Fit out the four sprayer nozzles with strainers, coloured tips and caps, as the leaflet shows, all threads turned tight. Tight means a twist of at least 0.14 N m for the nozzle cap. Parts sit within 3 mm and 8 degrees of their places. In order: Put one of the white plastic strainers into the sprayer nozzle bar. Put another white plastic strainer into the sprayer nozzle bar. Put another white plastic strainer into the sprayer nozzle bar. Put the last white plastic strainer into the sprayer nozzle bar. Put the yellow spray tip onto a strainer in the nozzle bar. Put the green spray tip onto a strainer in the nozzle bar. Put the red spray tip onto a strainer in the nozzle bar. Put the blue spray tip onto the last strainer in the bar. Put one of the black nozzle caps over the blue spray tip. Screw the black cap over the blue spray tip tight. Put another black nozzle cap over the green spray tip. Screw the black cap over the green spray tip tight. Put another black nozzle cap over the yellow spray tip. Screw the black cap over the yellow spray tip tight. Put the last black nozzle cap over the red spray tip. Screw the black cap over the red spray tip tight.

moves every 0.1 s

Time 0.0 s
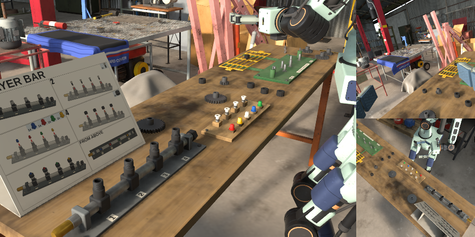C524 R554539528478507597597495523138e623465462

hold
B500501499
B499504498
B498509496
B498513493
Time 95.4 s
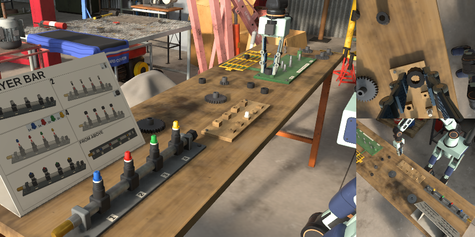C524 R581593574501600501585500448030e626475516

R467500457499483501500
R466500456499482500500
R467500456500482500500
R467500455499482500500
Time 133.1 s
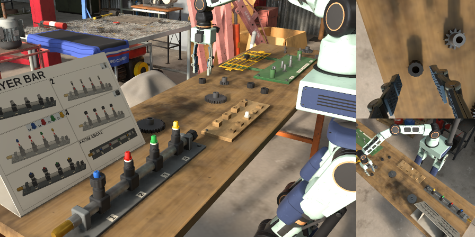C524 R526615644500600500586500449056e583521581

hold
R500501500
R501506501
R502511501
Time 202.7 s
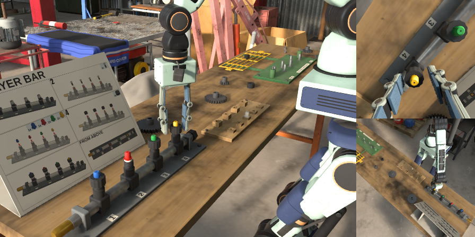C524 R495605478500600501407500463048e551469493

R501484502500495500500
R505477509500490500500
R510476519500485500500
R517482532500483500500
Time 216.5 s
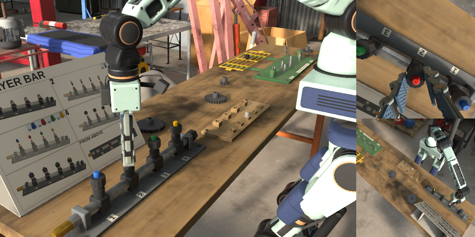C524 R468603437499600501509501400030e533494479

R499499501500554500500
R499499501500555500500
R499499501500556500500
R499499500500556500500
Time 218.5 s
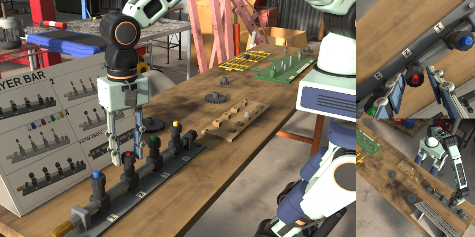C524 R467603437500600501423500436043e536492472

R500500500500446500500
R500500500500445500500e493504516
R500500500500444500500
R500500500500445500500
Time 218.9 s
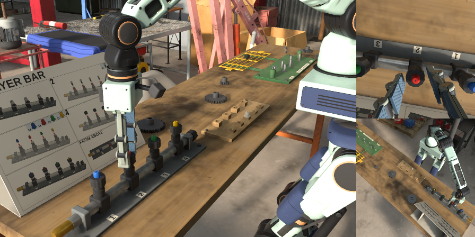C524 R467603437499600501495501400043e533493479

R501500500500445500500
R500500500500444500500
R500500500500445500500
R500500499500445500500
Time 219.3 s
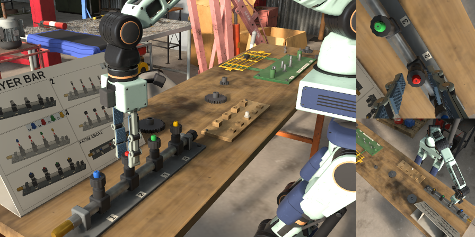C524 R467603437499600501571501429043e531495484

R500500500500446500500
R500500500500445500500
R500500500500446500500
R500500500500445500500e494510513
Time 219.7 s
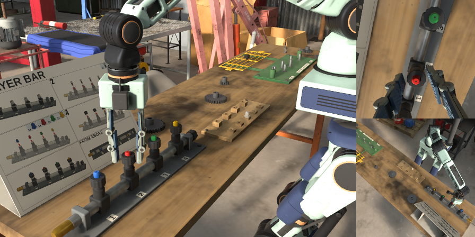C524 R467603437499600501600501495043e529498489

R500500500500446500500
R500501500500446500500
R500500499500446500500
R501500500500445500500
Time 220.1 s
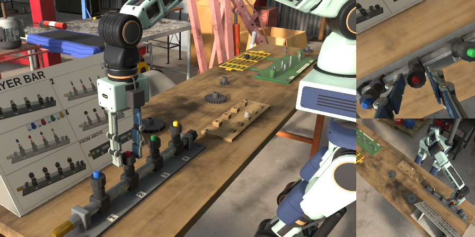C524 R467603437499600501564500577043e527503493

R500500500500445500500
R500500500500445500500
R500500500499446500500e496511510
R500500500499453500500
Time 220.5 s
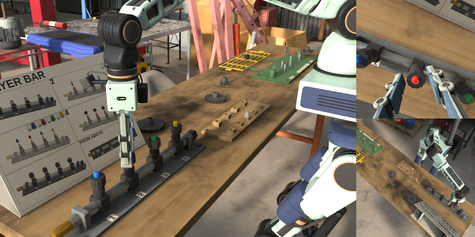C524 R467603437500600501496499600043e526506497

R500501501500461500500
R500500499500477501500
R500500500500493500500
hold
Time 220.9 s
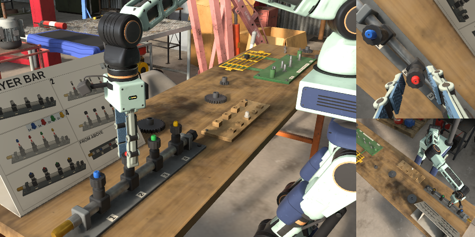C524 R467603437500600500451499587043e525508498

hold
hold
hold
R501501500500500500476
R501501500500503500500
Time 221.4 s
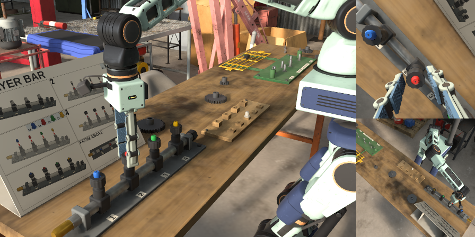C524 R467603437500600500451500587043e525508498

R500501500500516500500
R500500500500531500500
R499500500500544500500e502494496
R499500500500551500500
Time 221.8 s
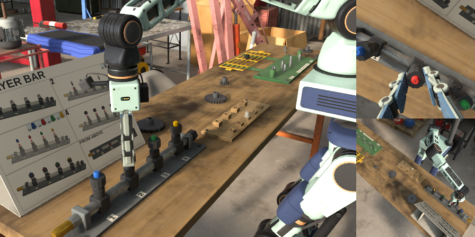C524 R468603437500600500492500600031e526506497

R499500500500555500500
R499500500501555500500
R499500500501554500500
R499500500500555500500e502494492
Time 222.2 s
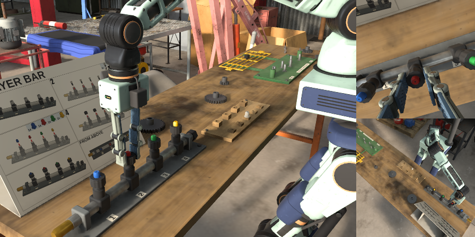C524 R468603437499600500568500573031e528502493

R499500500500555499500
R499500500500555499500
R499500500501555500500
R499500500501555499500
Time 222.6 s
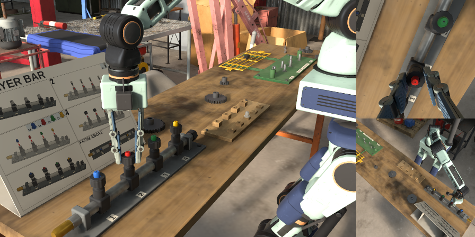C524 R468604437499600500600501510031e529498489

R499500500500555499500
R499500500500555500500
R499500500501554500500
R499500500500555499500e503497489
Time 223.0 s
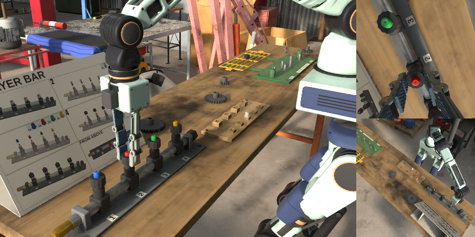C524 R468604437499600501566501425031e532495483

R499500500500555500500
R498500500500555500500
R498500500500555500500
R498500501500555500500
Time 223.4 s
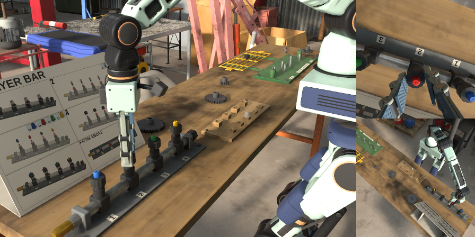C524 R468604437500600500489500401031e533494478

R498500501501555500500
R498500501501555500500
R498500501501555501500e505497489
R498500501501555500500
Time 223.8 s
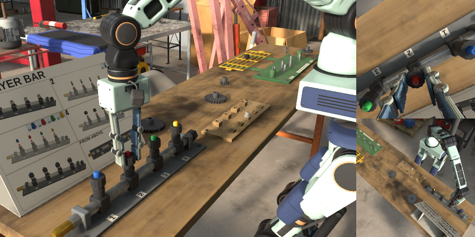C524 R468604437500600500420500441031e536492473

R498500501501556500500
R498499501501554500500
R498499501501548500500
R498499501501539500512
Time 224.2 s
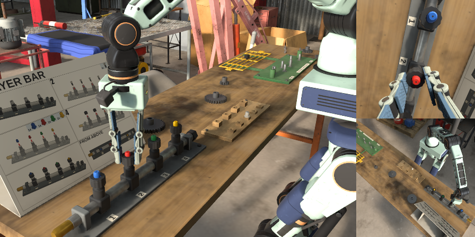C524 R468604437500600500401500516031e538491467

R498500501501522500500
R498500501501507500500
hold
R501500499500497500500
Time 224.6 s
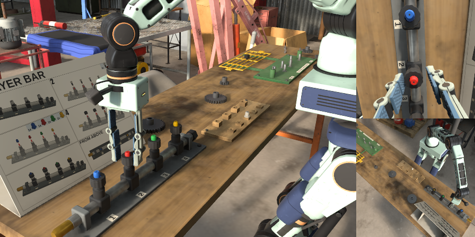C524 R467604437500600501407499536043e539492465

R501500500500484500500
R501500500500468500500
R500500500500456500500
R500500500500449500500
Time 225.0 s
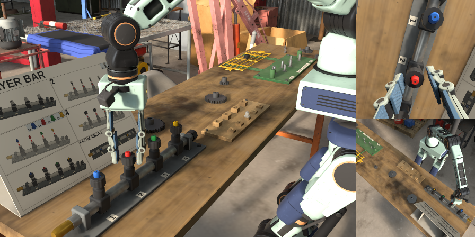C524 R467604437499600500400499494043e538491468

R500500501500445500500
R500500500500444500500
R500500500500446500500
R500500500500445500500
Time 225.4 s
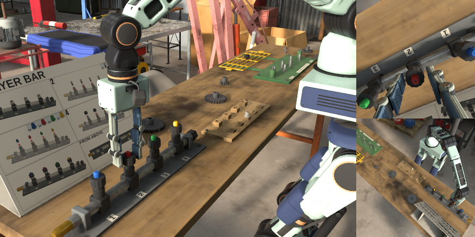C524 R467604437499600501437500422043e535492474

R500500500500445500500e493505516
R501500500500445500500
R500500500500445500500
R500500499500444500500
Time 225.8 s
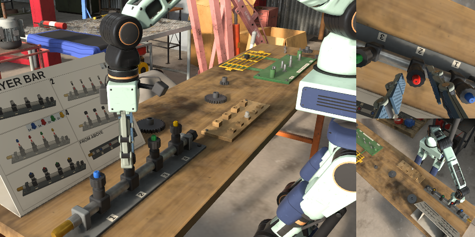C524 R467604437499600501515501401043e533494480

R500501500500444500500
R500500500500446500500
R501500500500446500500
R500500500500445500500
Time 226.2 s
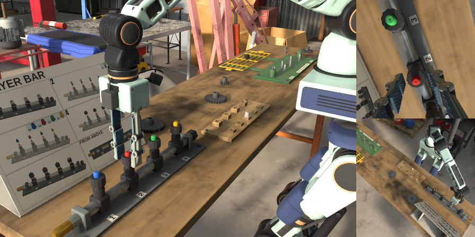C524 R467604437499600501584501445043e531496485

R500500500500446500500
R500500499500446500500
R500500500500445500500e494510513
R500500500500445500500
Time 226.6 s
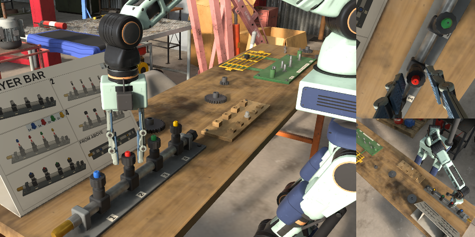C524 R467603437499600500597501526043e528500490

R500501501500446500500
R500500500500445500500
R500500500500446500500
R500500500499445501500
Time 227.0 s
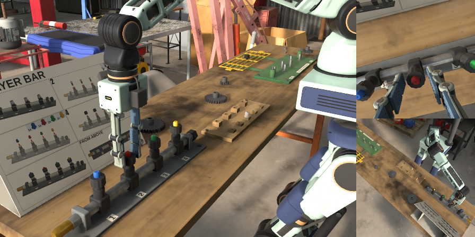C524 R467604437500600501547500588043e527504494

R500500500499445500500
R500500500500446500500e496511508
R500500499500452500500
R500500500500461500500
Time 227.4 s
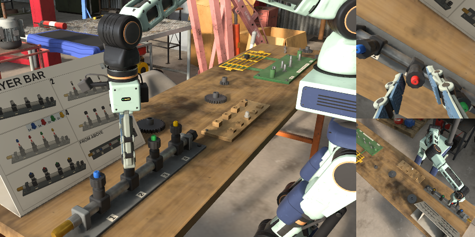C524 R467604437500600501470499595043e525508497

R500500499500477500500
hold
hold
hold
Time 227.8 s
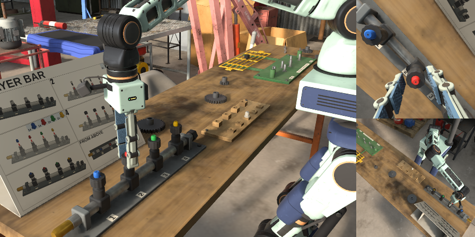C524 R467604437500600501451499587043e525509498

R500500500500500500476
hold
hold
hold
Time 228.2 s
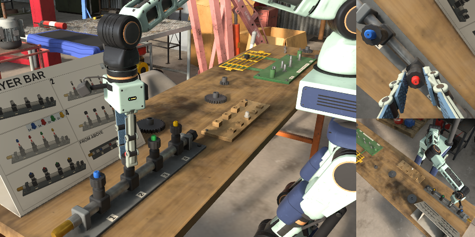C524 R467604437500600501451499587031e525509498

hold
hold
R500500501500509500500
R500500501500524500500
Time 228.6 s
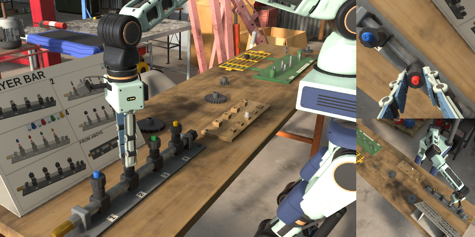C524 R467604437500600501456499590030e525508498

R500500500500538500500
R500500500500549500500e502494496
R500500500500553500500
R500500500500554500500
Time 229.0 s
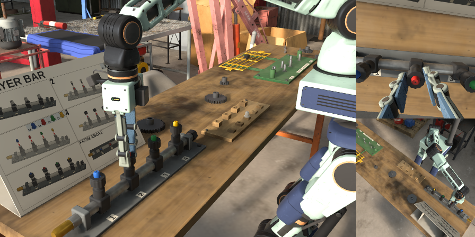C524 R467604437499600500532500595030e526505496

R500500500500555500500
R500500500500556500500
R500500500500555500500
R500500500501554500500e503494491
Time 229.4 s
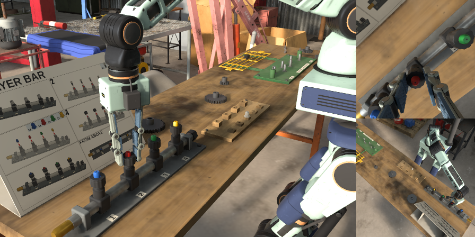C524 R468604437499600500592501539030e528501492

R499500499501555500500
R499500499500555499500
R499500500500555499500
R499500500500554500500
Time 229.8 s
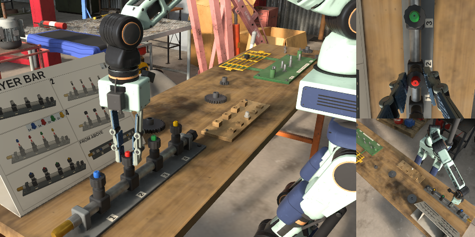C524 R468604437499600501591501458030e530498487

R499500500500554500500
R498500500500555500500
R498500500500555500500
R498500500500556500500
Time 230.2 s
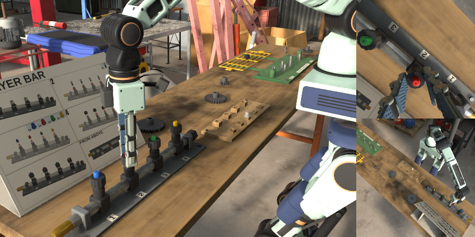C524 R468604437499600501531501405030e532494482

R498500500500555499500e503499490
R498500500500555499500
R498500501500555500500
R498500501500556500500
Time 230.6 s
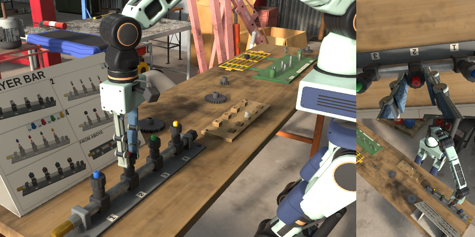C524 R468604437500600500449501414030e534493476

R498500501500555500500
R498500501501554500500
R498500501501554500500
R498500502501554500500
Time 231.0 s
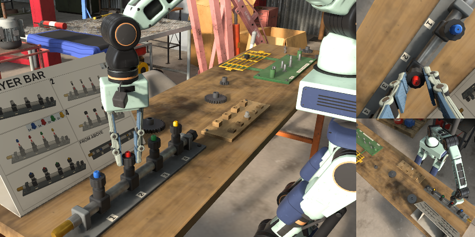C524 R468604436500600500402500478030e537492470

R498500502501551500500
R498500502501545500500
R498500502501531500513e502501494
R498500502501514500500
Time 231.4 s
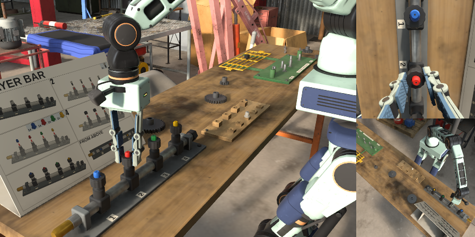C524 R468604437499600500406499535033e539491466

hold
hold
hold
hold
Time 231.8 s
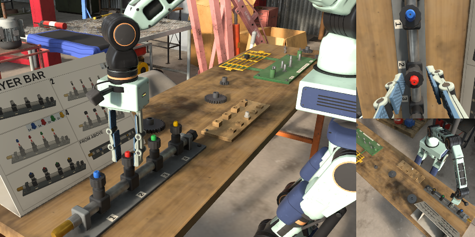C524 R467604437499600500407499536043e539492466

R500500500500491500500
R500500500500476500500
R500500500500462500500
R501500499500451500500
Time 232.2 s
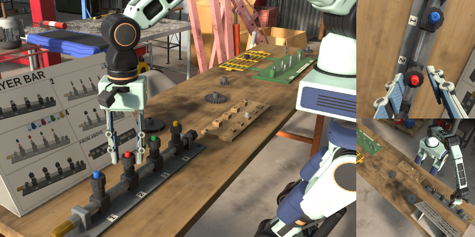C524 R467604437499600500400499494043e538492468

R501500500500447500500
R500500500500445500500
R500500500500445500500
R500500500500446500500
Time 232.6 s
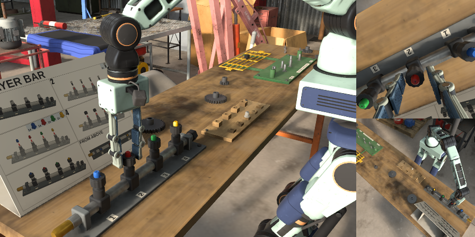C524 R467604437499600501430500429043e535492474

R500500500500445500500
R500500500500446500500
R500501500500446500500e493506515
R501501500500444500500
